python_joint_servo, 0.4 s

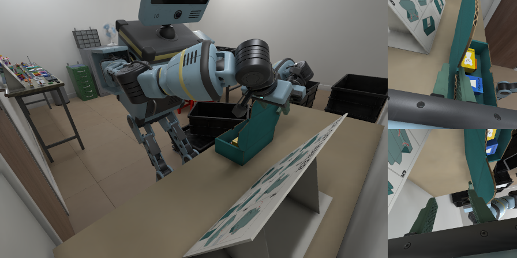R joints 122 17 -76 45 -59 80 -60, 679 -62 246, 1 71 -70, -100 3 1, 54. L joints 94 32 -51 72 -68 76 -62, 617 109 156, -2 -85 -52, -100 2 0, 13. Torso joints 377. Base. Camera 886 -575 478, -64 59 -50, 70 71 -5
right.servo_j([2.127, 0.297, -1.321, 0.783, -1.036, 1.394, -1.047])
right.gripper.move(0.054)
left.servo_j([1.633, 0.556, -0.885, 1.257, -1.181, 1.324, -1.082])
left.gripper.move(0.013)
torso.move(0.377)
base.move(0.000, 0.000, 0.000)

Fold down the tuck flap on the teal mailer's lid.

right.servo_j([2.153, 0.047, -1.331, 0.643, -1.076, 1.309, -0.975])
left.servo_j([1.633, 0.558, -0.884, 1.259, -1.181, 1.324, -1.082])
left.gripper.move(0.000)
